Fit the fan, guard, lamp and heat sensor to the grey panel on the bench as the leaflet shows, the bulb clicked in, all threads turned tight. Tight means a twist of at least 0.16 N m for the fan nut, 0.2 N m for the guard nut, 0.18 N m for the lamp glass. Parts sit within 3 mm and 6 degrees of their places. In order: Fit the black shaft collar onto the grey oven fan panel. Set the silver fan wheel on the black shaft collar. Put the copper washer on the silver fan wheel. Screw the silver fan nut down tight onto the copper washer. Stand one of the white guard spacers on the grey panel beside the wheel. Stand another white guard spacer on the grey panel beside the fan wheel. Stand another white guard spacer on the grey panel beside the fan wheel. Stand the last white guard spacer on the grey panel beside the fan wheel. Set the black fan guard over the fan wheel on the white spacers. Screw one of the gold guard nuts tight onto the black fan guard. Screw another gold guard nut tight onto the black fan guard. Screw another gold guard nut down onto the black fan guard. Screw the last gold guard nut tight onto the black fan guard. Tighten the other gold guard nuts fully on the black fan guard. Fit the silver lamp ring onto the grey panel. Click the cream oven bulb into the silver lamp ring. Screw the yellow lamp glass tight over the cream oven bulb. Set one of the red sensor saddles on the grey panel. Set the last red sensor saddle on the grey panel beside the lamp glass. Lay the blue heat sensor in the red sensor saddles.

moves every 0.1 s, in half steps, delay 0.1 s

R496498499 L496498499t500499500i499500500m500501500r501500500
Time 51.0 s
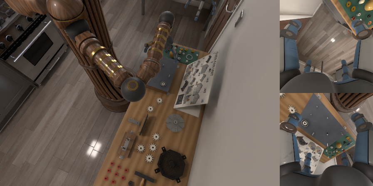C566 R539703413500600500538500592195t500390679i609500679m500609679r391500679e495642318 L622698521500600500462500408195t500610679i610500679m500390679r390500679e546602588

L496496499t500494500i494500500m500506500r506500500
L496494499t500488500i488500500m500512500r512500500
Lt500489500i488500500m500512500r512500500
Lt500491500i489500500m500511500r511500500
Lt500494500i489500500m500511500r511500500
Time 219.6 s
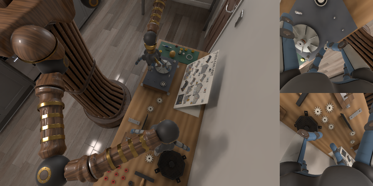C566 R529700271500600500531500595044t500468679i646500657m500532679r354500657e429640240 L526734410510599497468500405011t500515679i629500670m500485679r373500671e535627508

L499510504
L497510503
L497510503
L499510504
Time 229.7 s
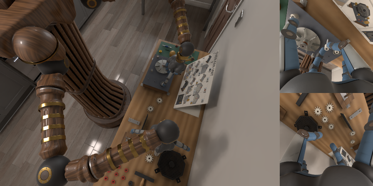C566 R529700271500600500531500595044t500468679i646500657m500532679r354500657e429641240 L560733396486599508587516453009t500516679i616500677m500486678r384500677e541627485

hold
hold
hold
hold
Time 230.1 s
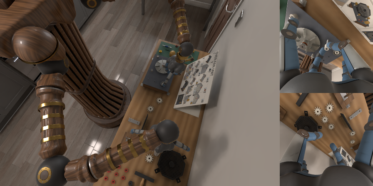C566 R529700271500600500531500595044t500468679i646500657m500532679r354500657e429641240 L560734396487599507587515453009t500516679i616500677m500486678r384500677e541627485

L499500504
L499504504
L499508504
L497510503
L497510503
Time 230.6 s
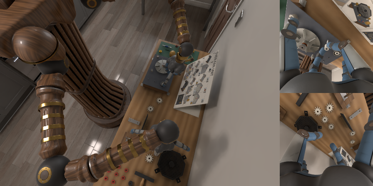C566 R529700271500600500531500595044t500468679i646500657m500532679r354500657e429641240 L560735396487599507587515453009t500516679i616500677m500486678r384500677e541628485

L499510504m500513493
L499510502
L499510502
L499508504
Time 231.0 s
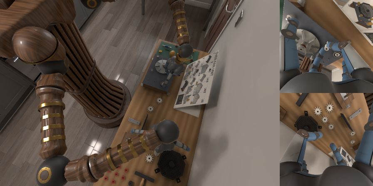C566 R529700271500600500531500595044t500468679i646500657m500532679r354500657e429641240 L560738396486599507587515453010t500515678i616500677m500486679r384500677e542630485

L499508504
L499510504
L499512504
L499510504
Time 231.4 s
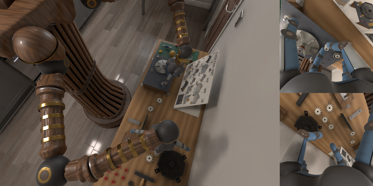C566 R529700271500600500531500595044t500468679i646500657m500532679r354500657e429641240 L560740396487599507587515453010t500515678i616500677m500486679r384500677e542631484

L499510502
L499510502
L499510504
L499510504
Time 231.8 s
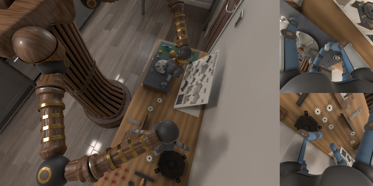C566 R529700271500600500531500595044t500468679i646500657m500532679r354500657e429641240 L560742396486599507587515453010t500515678i616500677m500486679r384500677e542632484

L499508502
Lm502514492
hold
L499498504
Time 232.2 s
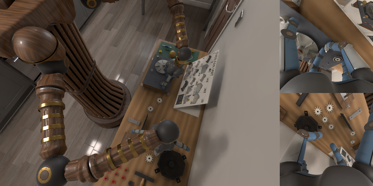C566 R529700271500600500531500595044t500468679i646500657m500532679r354500657e429641240 L560744396486599507587515453010t500515678i616500677m500486679r384500677e542633484

hold
R503504499500494500500 Lt500494497m501508496
R509516488500484500500 Lt500499500m500501500
R518530475500472500500 Lt500501500m500499500
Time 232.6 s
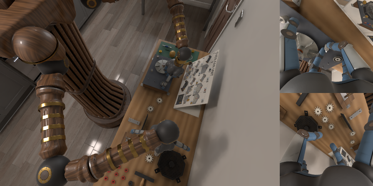C566 R529701271500600500528500596044t500468679i646500657m500532679r354500657e430642240 L560744396487599507587515453010t500515679i616500677m500486679r384500677e542633484

R528544464498458499500e525514507 Lt500501500m500498500
R533554457498450499500e529516509 Lt500502499m501498499
R536558454498446499500e528524510 Lt500503499m501498499
R537560452499444497500e532528512 Lt500504499m500497499
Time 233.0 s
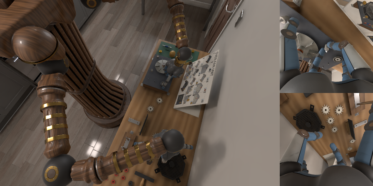C566 R536712262499600500496500600044t500468679i646500657m500532679r354500657e434646241 L560744396487599507587515453015t500517679i616500677m500483679r384500677e542633484

R535558451499444497500e532522512 Lt500502500i509500496m500496500r491500496
R535560451499450497500e537522514 Li517500491r483500491
R537558452498460499500 Lt500500501i517500490r483500490
R536556456496474499500 Li514500491r486500491
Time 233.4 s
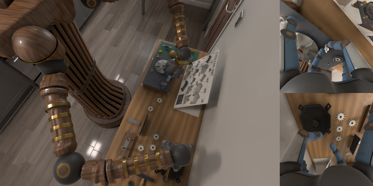C566 R544726251499600501457499590044t500468679i646500657m500532679r354500657e441651244 L560744396487599507587515453021t500520678i627500672m500480679r373500672e542633484

R532548459497488497500 Li512500491r488500491
R525538469 L497488503i512500491r489500491
R517526478 L497464503t500501500r492500493
R509514488 L499438515t500506500i505500495m500495500r494500495
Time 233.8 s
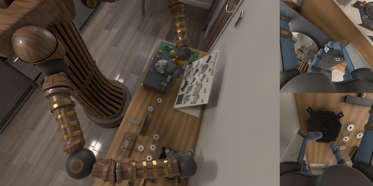C566 R551735243499600501449499586044t500468679i646500657m500532679r354500657e446654247 L560743396487599507587515453021t500520679i640500663m500479679r360500663e542632484

R501504496 L499420538498500499500i503500497m500494500
L500426568499500497500t500505500e482456566
R499496504e511498504 L503454599499500497500e473470588
L505482619499500497500i505500496e467484599
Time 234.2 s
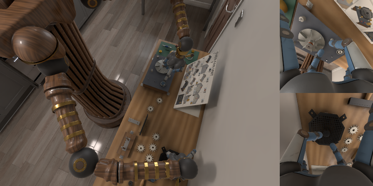C566 R552738241500600500450500586044t500468679i646500657m500532679r354500657e447655247 L560727406489599506587513452033t500526679i643500661m500474679r354500658e537620499

L507494624497498497500
L505500624i503500497
L504500621499500497500
L503500623500500496500
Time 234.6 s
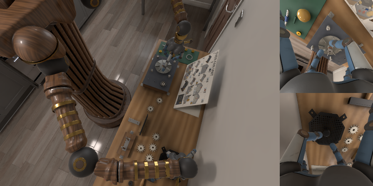C566 R552737241500600500450500586044t500468679i646500657m500532679r354500657e447655247 L562726433491600504588510453034t500527679i646500657m500473679r354500658e527617522

L503500623499500497500
L503500623499500497500
L505500624500500496500
L505498624500500496500
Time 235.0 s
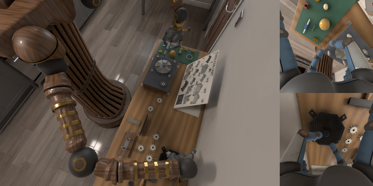C566 R552737241500600500450500586044t500468679i646500657m500532679r354500657e447655247 L563726456494600503588507452034t500527679i646500657m500473679r354500658e516615537

L505498624497500497500
L505498624497500497500
L504500621500500496500
L503500618500500496500
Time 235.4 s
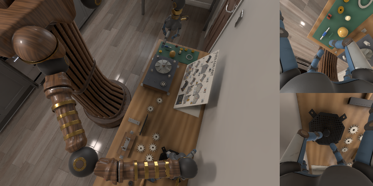C566 R552737241500600500450500586044t500468679i646500657m500532679r354500657e448655247 L564726483496600501588504452034t500527679i646500657m500473679r354500658e500614552

L503498612
L503500601499498497500
L503502584
L501506560501500496500
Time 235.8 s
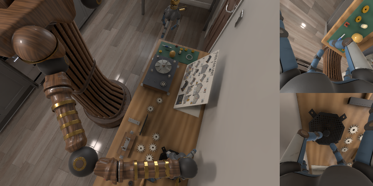C566 R552737241500600500450500586044t500468679i646500657m500532679r354500657e448655247 L566726508499600500588501452034t500527679i646500657m500473679r354500658e487614562

L501512532
L500514513
L499508502500500500500
L498502499
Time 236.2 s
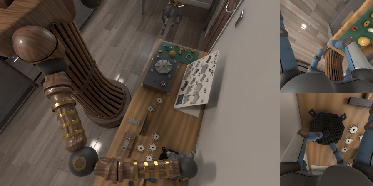C566 R552737241500600500450500586044t500468679i646500657m500532679r354500657e448655247 L566729517500600500588500452034t500527679i646500657m500473679r354500658e483616564

hold
hold
hold
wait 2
L497498497
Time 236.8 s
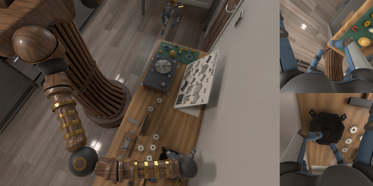C566 R552737241500600500450500586044t500468679i646500657m500532679r354500657e448655247 L566729517500600500588500452034t500527679i646500657m500473679r354500658e483616564

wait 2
L498498499
hold
R497500501
R498518499
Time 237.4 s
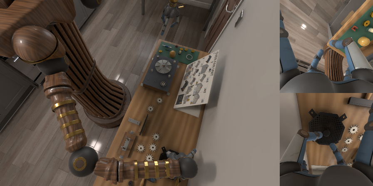C566 R552737241500600500450500586044t500468679i646500657m500532679r354500657e448655247 L566729516500600500588500452034t500527679i646500657m500473679r354500658e483616564

R496538499
R496552499
R497556497500502500500
R498546499e515520512
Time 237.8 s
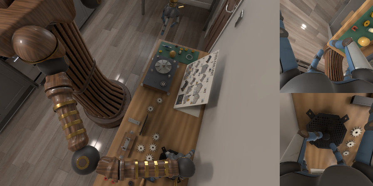C566 R552746241500600500450500587044t500468679i646500657m500532679r354500657e448659249 L566729516500600500588500452034t500527679i646500657m500473679r354500658e483616564

R497532501
R498514499
hold
R496500500t500505500m500495500
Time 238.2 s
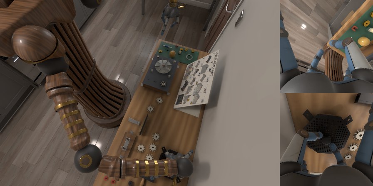C566 R552752241500600500450500587043t500469679i646500657m500532679r354500657e449663250 L566729516500600500588500452034t500527679i646500657m500473679r354500658e483616564

hold
hold
Rt500505500m500495500
Rm500496500
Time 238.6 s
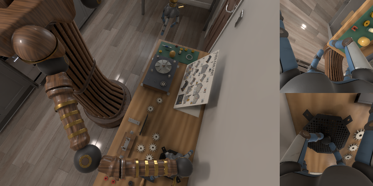C566 R552752241500600500450500587034t500474679i646500657m500527679r354500657e449663250 L566729516500600500588500452034t500527679i646500657m500473679r354500658e483616564

Rt500504500m500495500
Rt500499500m500495500
Rt500504498i499500501m500494497r501500501
Rt500514492i494500505m500482489r506500505
Rt500524487i493500506m500471481r507500506
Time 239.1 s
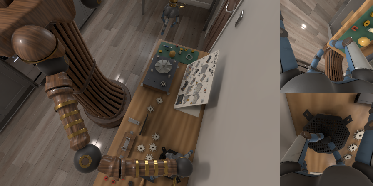C566 R552752241500600500450500587027t500476679i645500659m500523678r355500658e449663250 L566729516500600500588500452034t500527679i646500657m500473679r354500658e483616564

Rt500525485i492500506m500468478r508500506
Ri492500506r508500506
Ri492500506r508500506
Rt500523486i492500505r508500505
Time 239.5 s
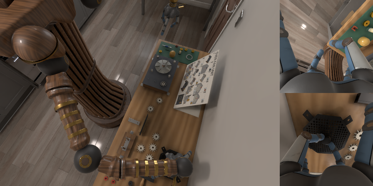C566 R552752241500600500450500587025t500478678i635500666m500522678r365500666e449663250 L566729516500600500588500452034t500527679i646500657m500473679r354500658e483616564

Ri492500505r508500505
R497488501i492500505r508500505
R497464501i492500505r508500505
R497434509i491500505m499468479r509500505
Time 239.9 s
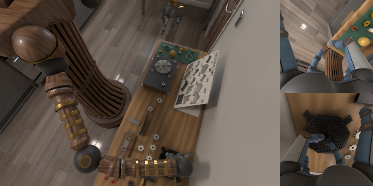C566 R552749241500600500450500587025t500478678i626500672m501522678r374500672e448661249 L566729516500600500588500452034t500527679i646500657m500473679r354500658e483616564

R491410531i492500504r509500504e494456487
R486410561e490460488
R480432589i495500502r505500502e495472492
R477458609e497490497
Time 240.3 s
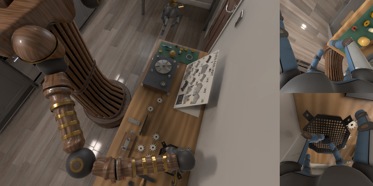C566 R550734250501600500451501587025t500478678i618500676m500522678r383500676e445655246 L566729516500600500588500452034t500527679i646500657m500473679r354500658e483615564

R476470615e500498500
R476476617e509500503
R473476618e517498506
R474476621e522498508
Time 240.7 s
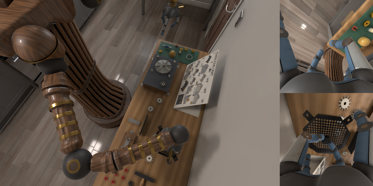C566 R545727275501600499451501587025t500478678i616500677m500522678r384500677e444653245 L566729516500600500588500452034t500527679i646500657m500473679r354500658e483616564

R475476619502502501500e528498510
R475478619e537504516
R477478619e542500518
R479480620e551500523
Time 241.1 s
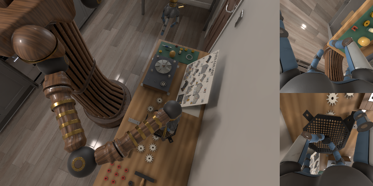C566 R539722304501600499451501587025t500478678i616500677m500522678r384500677e450652248 L566729516500600500588500452034t500527679i646500657m500473679r354500658e483616564

R483480620e561504531
R489482622e571504539
R493486621e577502546
R498488621e579502551
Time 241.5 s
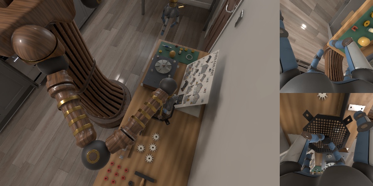C566 R537719331500600499451501587025t500478678i616500677m500522678r385500677e464652255 L566729516500600500588500452034t500527679i646500657m500473679r354500658e483616564

R502490620e581504558
R509492619e584504568
R514494618e585504576
R516496617e581504581
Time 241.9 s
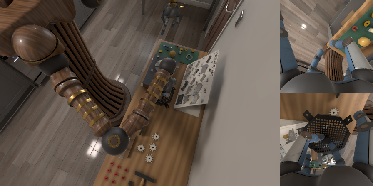C566 R538717354500600499451501587025t500478678i616500677m500522678r385500677e478652266 L566729517500600500588500452034t500527679i646500657m500473679r354500658e483615564

R518498618e577504586
R518498618e573502591
R519498616e567504595
R521496617e562498598
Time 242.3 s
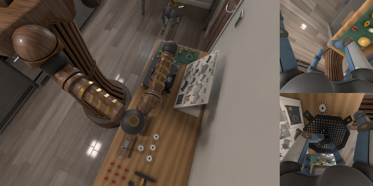C566 R543718384499600499451501587025t500478678i616500677m500522678r385500677e498652290 L566729516500600500588500452034t500527679i646500657m500473679r354500658e483615564

R521496617e556500602
R519496614e549502604
R517498609e541498601
R515504591e530502586
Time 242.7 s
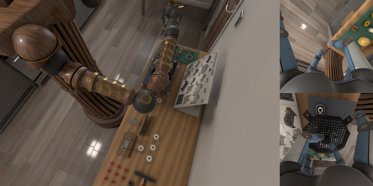C566 R548718409499600499451500587025t500478678i616500677m500522678r385500677e509652313 L566729517500600500588500452034t500527679i646500657m500473679r354500658e483615564

R510516566e519508565
R505526538e509514540
R502528511e502516518
R499520497e499514504
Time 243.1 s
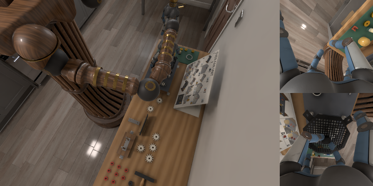C566 R550722420499600499451500587025t500478678i616500677m500522678r385500677e512653322 L566729517500600500588500452034t500527679i646500657m500473679r354500658e483615564

R498508495e499508502
R496502499e499504502
hold
hold
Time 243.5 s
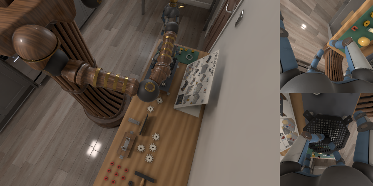C566 R550725419500600500451500587025t500478678i616500677m500522678r385500677e512655322 L566729516500600500588500452034t500527679i646500657m500473679r354500658e483615564

hold
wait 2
R497496497
R495496496
hold
